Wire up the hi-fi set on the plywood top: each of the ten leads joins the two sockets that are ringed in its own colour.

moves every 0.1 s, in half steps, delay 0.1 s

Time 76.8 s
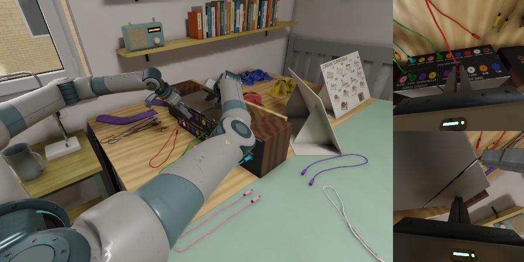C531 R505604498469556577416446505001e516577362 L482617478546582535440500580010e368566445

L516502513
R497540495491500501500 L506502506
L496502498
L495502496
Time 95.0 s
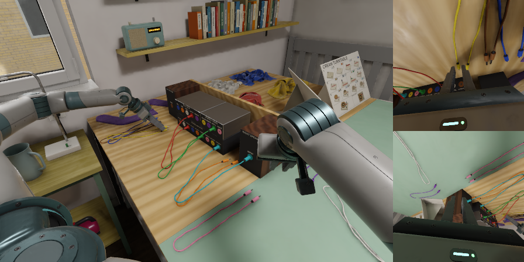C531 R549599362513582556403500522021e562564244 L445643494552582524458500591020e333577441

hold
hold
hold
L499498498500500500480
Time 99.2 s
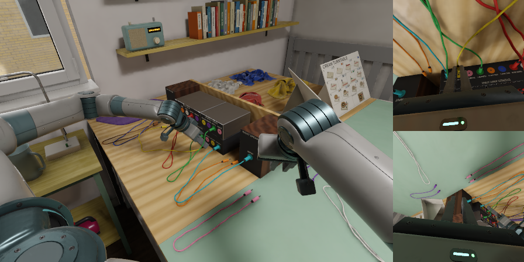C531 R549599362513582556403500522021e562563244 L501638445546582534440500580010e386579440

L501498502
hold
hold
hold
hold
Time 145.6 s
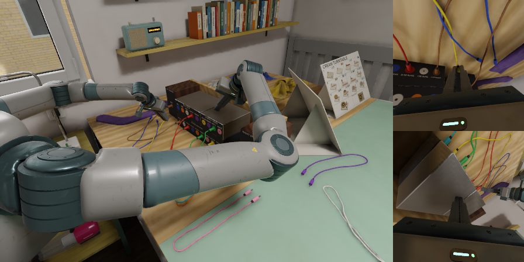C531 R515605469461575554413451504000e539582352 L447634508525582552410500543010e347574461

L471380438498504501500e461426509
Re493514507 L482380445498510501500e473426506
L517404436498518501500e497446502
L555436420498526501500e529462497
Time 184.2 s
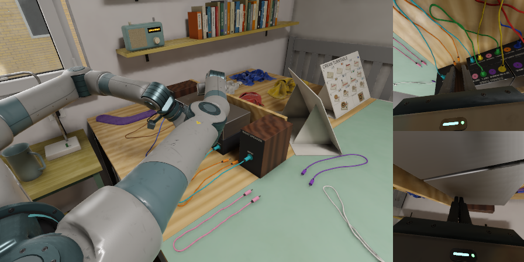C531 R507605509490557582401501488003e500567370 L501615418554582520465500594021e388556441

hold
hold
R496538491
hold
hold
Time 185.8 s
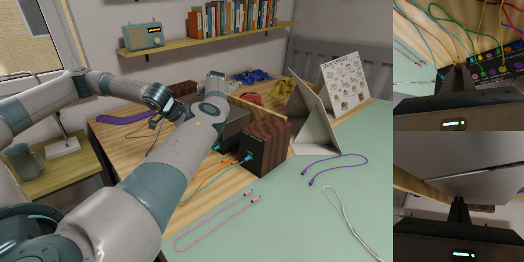C531 R507605509490556582401501488003e499568370 L502617419554582520465500594021e388557441

L549572520
L554582524e542550484
L557584524e547550481
L556582523e546548479
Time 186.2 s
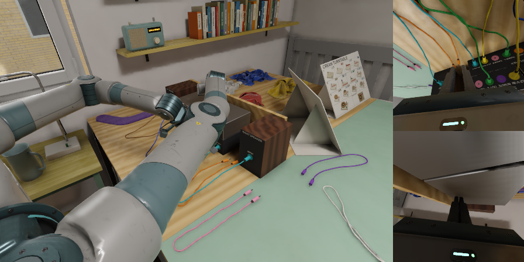C531 R507605509490556582401501488003e499568370 L510629422553582520465500594021e394564439

L552580520e543550478
L544568519502498499500e539544479
L534554515e529536483
L524536511
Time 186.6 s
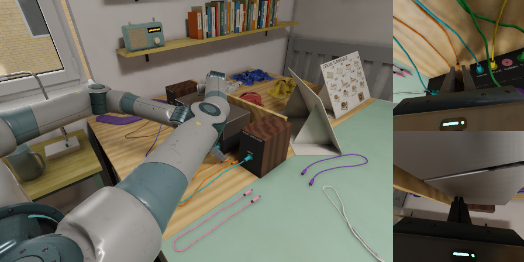C531 R507605509490556582401501488003e499568370 L518640425553582520465500594021e401572435

L514522507
hold
L502504503
hold
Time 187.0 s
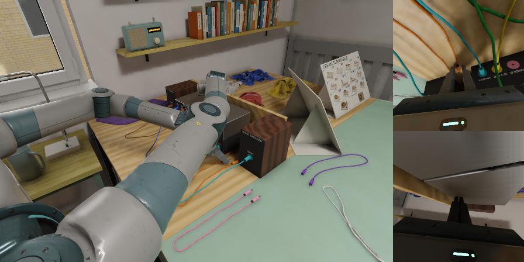C531 R507605509490556582401501488003e499568370 L521645426554582521464499593021e404575434

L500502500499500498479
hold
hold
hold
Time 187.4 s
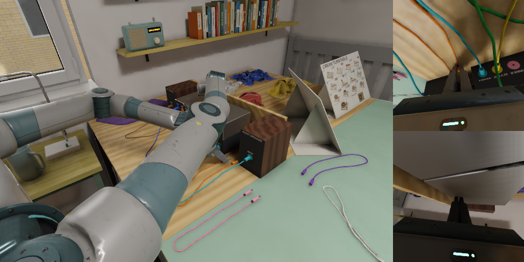C531 R507605509490556582401501488003e499568370 L521645426554582521464500593010e404575434

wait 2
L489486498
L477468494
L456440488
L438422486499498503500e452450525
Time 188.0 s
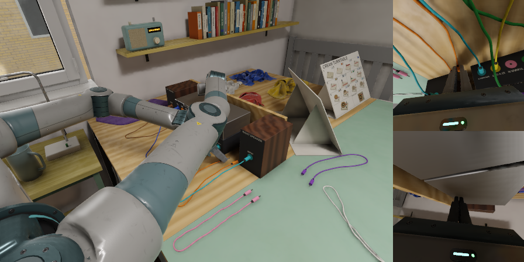C531 R507605509490556582401501488003e499568370 L519642425554581521464500593010e402574435

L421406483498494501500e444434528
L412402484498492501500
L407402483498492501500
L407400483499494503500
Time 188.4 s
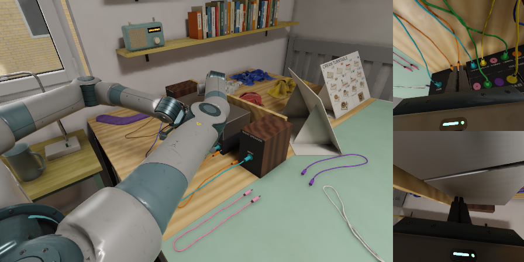C531 R507605509490556582401501488003e500568370 L506627422554581522461500592000e393565439

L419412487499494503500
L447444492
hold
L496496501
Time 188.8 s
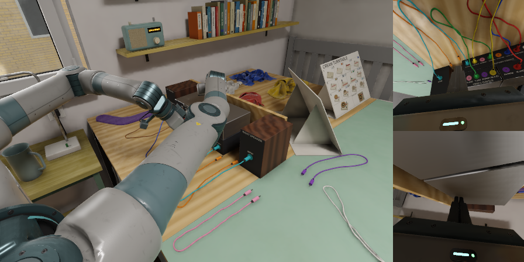C531 R507605509490556582401501488003e500568370 L493613420553582524459500591000e383556442

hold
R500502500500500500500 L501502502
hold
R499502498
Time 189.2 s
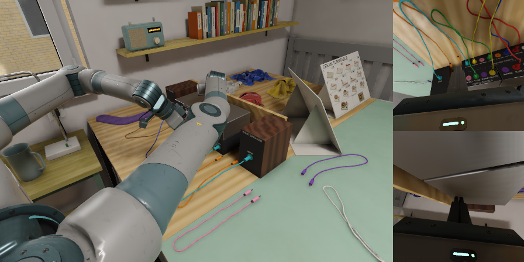C531 R507605509490556582401501488003e500568370 L493613420552582524458500591000e383555442

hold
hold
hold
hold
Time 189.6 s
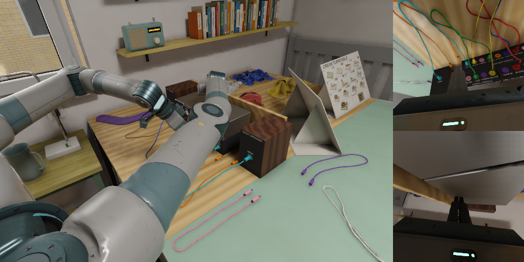C531 R507605510490556583401501488003e501568370 L493613420552582524458500591000e382555442

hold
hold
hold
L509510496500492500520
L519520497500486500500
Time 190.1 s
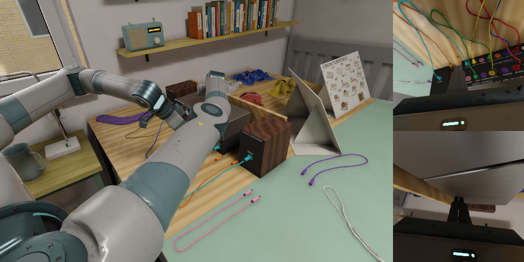C531 R507605510490556583401501488003e500568370 L493613420552582524458500591000e382555442

L531534496502476499500
L535540498502472499500
L531536496502476499500
L523526499500482500500
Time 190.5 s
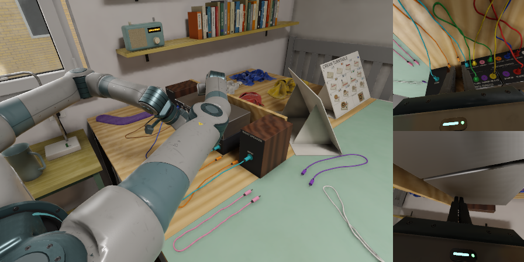C531 R507605510490556583401501488003e500568370 L497618420549582530449500586020e390558440

L513514498500490500500
L506508498500494500500
hold
hold
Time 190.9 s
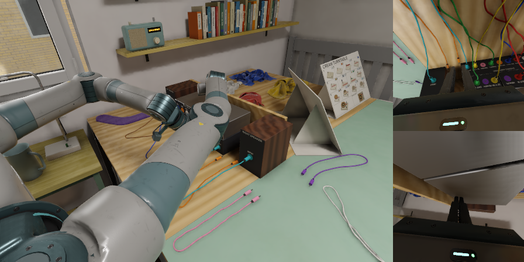C531 R507605510490556583401501488003e501568370 L500622420547582534442500581020e395561439

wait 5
L499498496
L501498494
hold
hold
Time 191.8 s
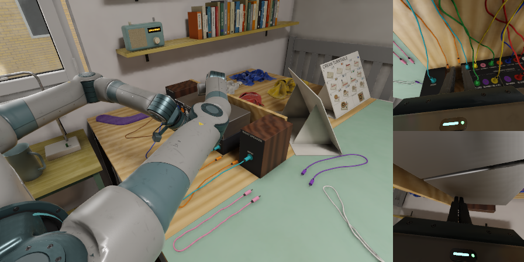C531 R507605510490556583401501488003e501568370 L500622420547582534441500581020e395561439

hold
L507510503
L513524508
L526546517
L534558523e522534490
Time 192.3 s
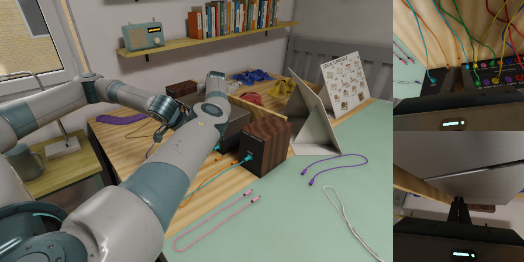C531 R507605510490556583401501488003e501568370 L501623420547582534441500581020e396562438

L539568527
L541568528
L537566523
L533558521
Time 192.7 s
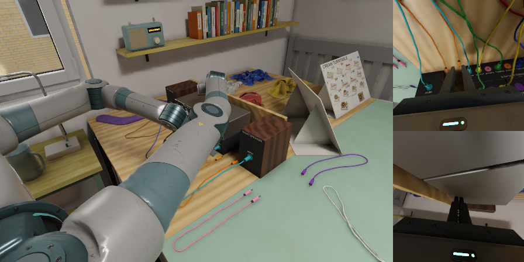C531 R507605510490556583401501488003e501568370 L508634425546582534441500581020e400568436

L527546518
L522536514
L516524509
L508516504
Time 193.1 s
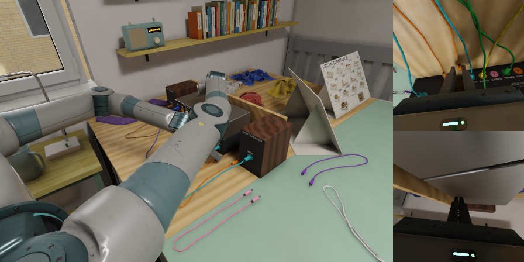C531 R507605510490556583401501488003e501568370 L513643428546582534441500581020e403574434

L504506502
hold
hold
L499498498500500500480
